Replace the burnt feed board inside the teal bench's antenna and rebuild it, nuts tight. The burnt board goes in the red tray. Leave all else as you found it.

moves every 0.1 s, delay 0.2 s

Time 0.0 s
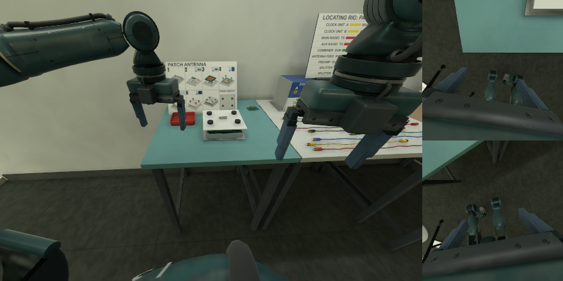C538 R545546295500600501599500484110e612504262 L463555337500600501599500484110e400513300 E510537

hold
B503499503
B511496511
B523492523
B535488535
B545486545
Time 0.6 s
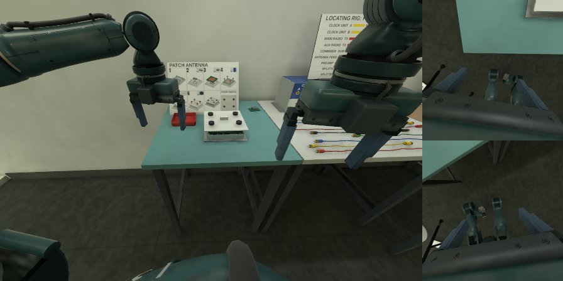C537 R545546295500600501599500484110e612504260 L463555337500600501599500484110e400513300 E510537

B553484553
B559482559
B563481563
B565480565
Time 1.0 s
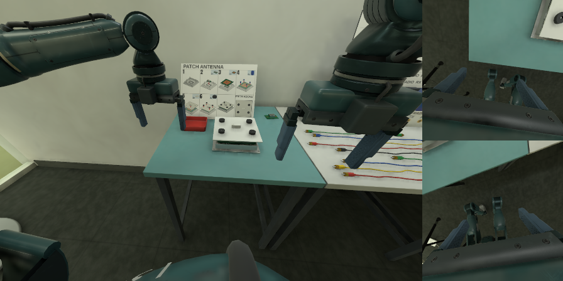C538 R545546295500600501599500484110e611504257 L463555337500600501599500484110e400513299 E510537

B564481565
B561482562
B556483556
B549484549
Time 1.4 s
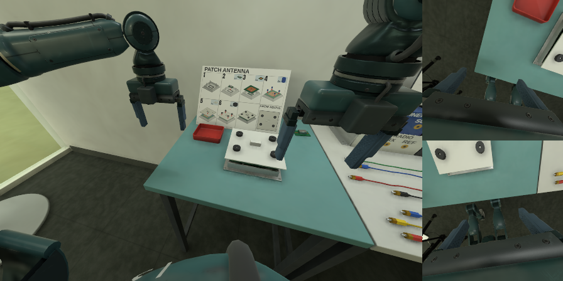C538 R545546295500600501599500484110e611504256 L463555337500600501599500484110e400513299 E510537

B540487541
B530491531
B518494519
B507497507
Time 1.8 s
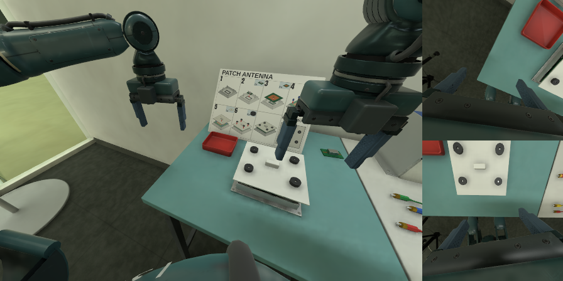C538 R545546295500600500599500484110e611504259 L463555337500600500599500484110e400513299 E510537

hold
hold
hold
hold
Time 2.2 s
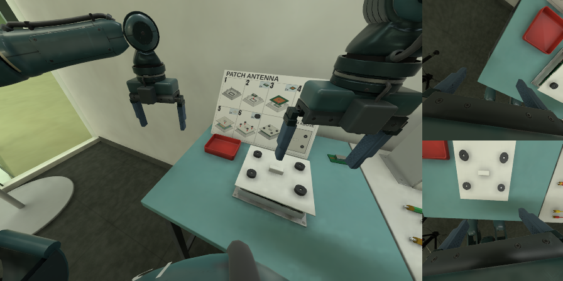C538 R545546295500600501599500484110e612504262 L463555337500600501599500484110e400513300 E510537

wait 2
E490502
E465506
E434512
E412516
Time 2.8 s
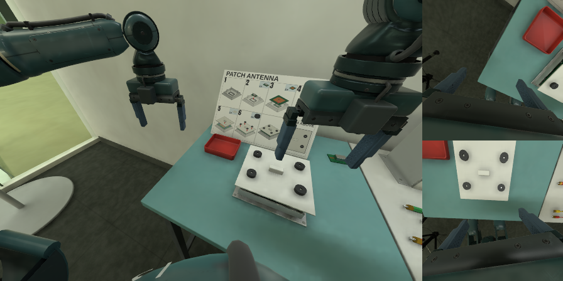C538 R545546295500600501599500484110e612504263 L462555337500600501599500484110e400513299 E509537

E410516
E431512
hold
hold
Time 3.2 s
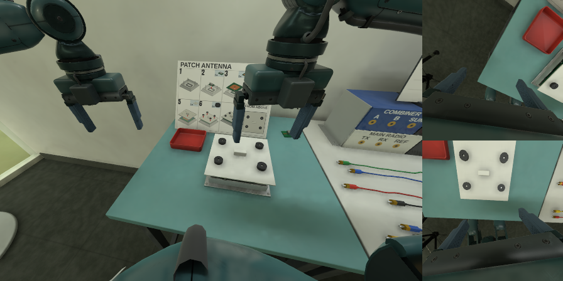C541 R522545306500600501599500515110e596503295 L431554322500600500599500515110e383512266 E492541

hold
hold
hold
hold
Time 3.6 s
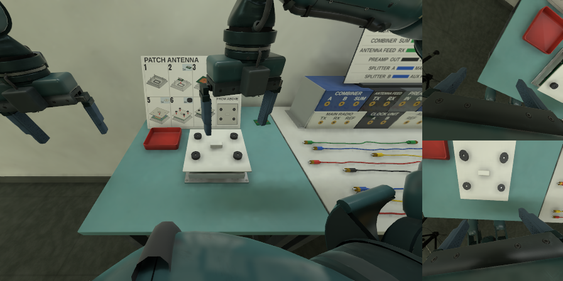C542 R512545309500600501596500528110e586502308 L419553312500600500596500528110e379511250 E484542

R500500501500503500460 L502500500500503500460
R503502505500520500460 L510501501500517500460
R506505509500538500460 L519503501500533500460
R508506512500547500460e508496492 L526503502500543500460
R508506512500549500460e508494491 L528503502500547500460e510500516
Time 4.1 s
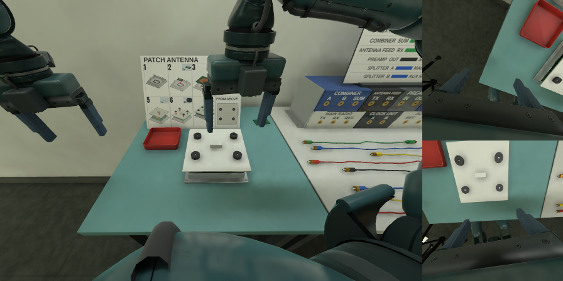C542 R512545310500600501600500510096e586502308 L421554312500600500599500513093e379512251 E484542

R508505512500549500462e507495492 L529503502500549500464e511500517
R508506512500549500500e506496493 L529503502500549500500e511502518
R507506512500549500500e505496494 L529504502500549499500e511504518
R507506512500549500500e505496494 L529504502500549499500e512504518
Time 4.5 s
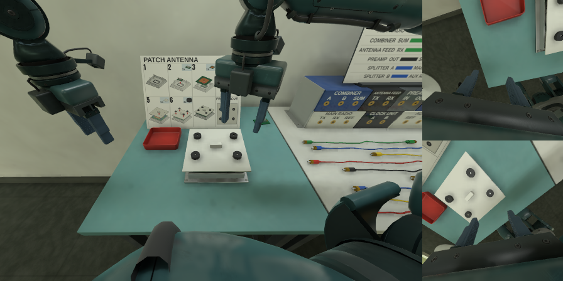C542 R516548315500600500582500443060e589501305 L433555313499600500585501447057e383512258 E484542

R508506512500549500500e504496494 L529504502500549500500e513505519
R508506512500549499500e504496494 L529503502500549500500e515505519
R508505512500549499500e503496494 L528503502500549499500e515505518
R507505512501549500500e503496494 L528504502500549499500e516506518
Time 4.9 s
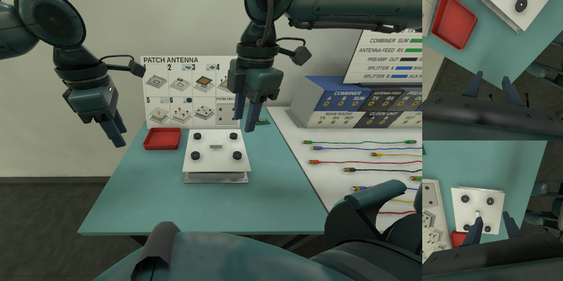C542 R519550320500600500525500403044e591499302 L445557314499600500530500404044e388514266 E484542

R507505511501549500500e503495494 L528504502501549499500e517506518
R508506511500549500500e501495495 L529503502501549499500e518506518
R508506512500549499500 L529503502500549500500e519506517
R508506512500549499500e502503500 L529504502500546500500e521506517
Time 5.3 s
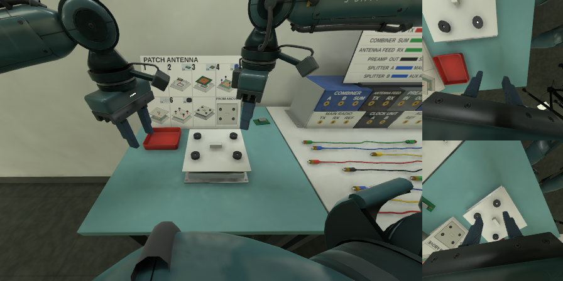C542 R522552325500600500455500411044e593497300 L457558315500600500460500408044e395516273 E484542

R508506512500550500500e503505502 L531506502500531499500e522504516
R508506512500550500500e504506503 L531508502500513499500
R507505512501549499500e503505502 L524511500501503500500
R508507513500546499500e503508504 L514512499
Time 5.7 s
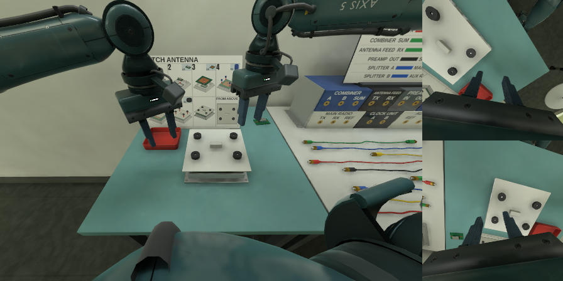C542 R525555330500600500407500462044e594498299 L470560316500600499418500442044e404519280 E484542

R510511517500530500500e505513506 L506508499
R512515520500513500500e505514507 L503504499
R507516514 L501502500
R500514505 L500501500
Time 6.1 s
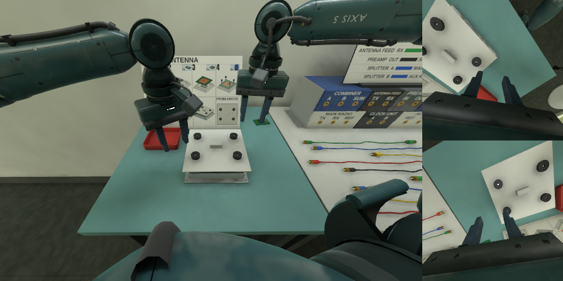C542 R529559337500600500401500515044e595501301 L475564315500600500418500443044e408520284 E484542

R498510499
R498506499
hold
hold
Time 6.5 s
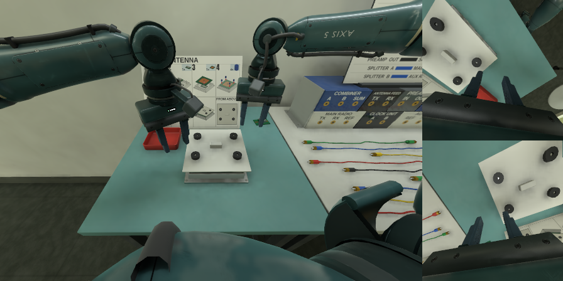C542 R530564339500600500401500516044e595504303 L475564315500600500418500443044e409520284 E484542

hold
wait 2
R495505503500519500500 L506506503500518500500
R490510506500537500500e491503508 L512512507500537500500
R487512507500545500500e488503510 L515516509500547500500
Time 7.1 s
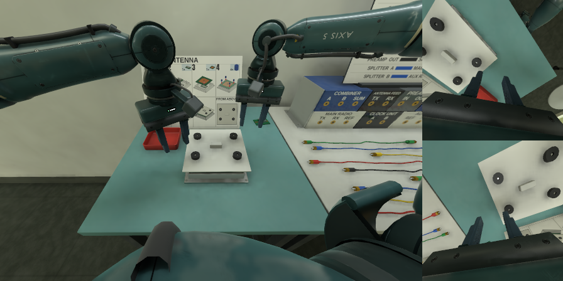C542 R529565339500600500402500518044e595504303 L475564316500600500417500444044e408520284 E484542

R487512507500546500500e486498508 L516515509500549500500
R487512507501547499500e487500509 L516515509501550500500
R487512507501547499500e488504510 L515517509501549500500
R488513507500547500500e487501508 L511520507500544500500
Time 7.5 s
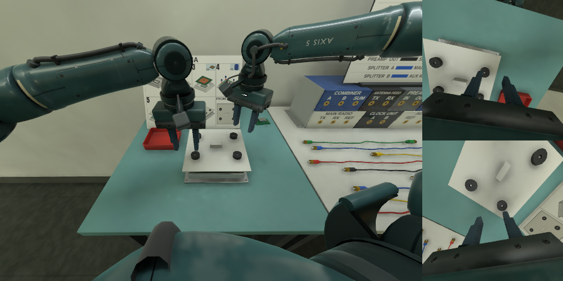C542 R524569342500600500432500574044e591504307 L482570319499600500400499509044e414525288 E484542

R489514506500545500500 L506521503500536500500
R492516504500540500500 L502518501501521500500
R496518502500532500500 L501514500501508499500
R499516501501518500500 L501508500
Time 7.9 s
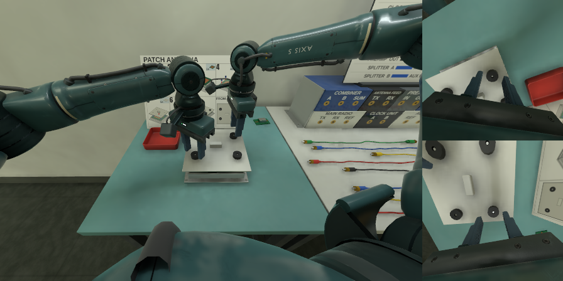C542 R519575344500600500492500600044e585504310 L485579321498600500422499562044e419531290 E484542

R500512500501506500500 L500504500500500500500
R500507499
R500504500
hold
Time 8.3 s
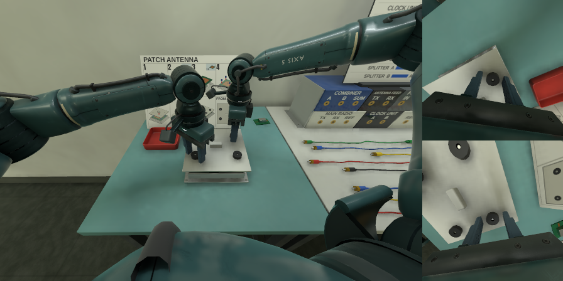C542 R518581345500600501514499599044e582505312 L486582322499600501424499564044e419533290 E484542

R500500500
hold
hold
R500500500500500500474 L500500500500500500475
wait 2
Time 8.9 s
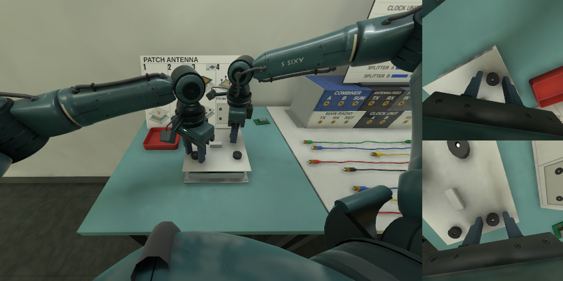C542 R518582345500600501514499599044e583505312 L486582322499600501423499564044e419533290 E484542

hold
hold
hold
L500500500500500500491
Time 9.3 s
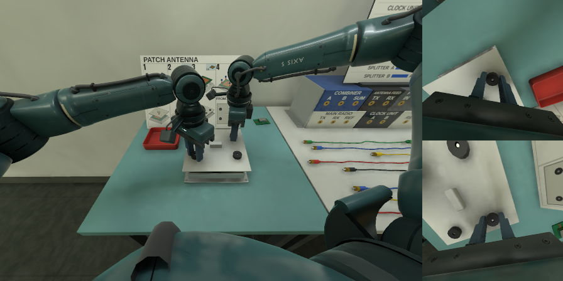C542 R518582345500600501514499599027e583505312 L486582322499600501423498564027e419533290 E484542

hold
R500500500499497500500 L500500500500497500500
R500500500499484500500 L500500500500483500500
R500500500499467500500 L500500500500467500500e501495500
R500500500499452500500 L500500500500452500500
R500500500499443500500 L500500500500443500500
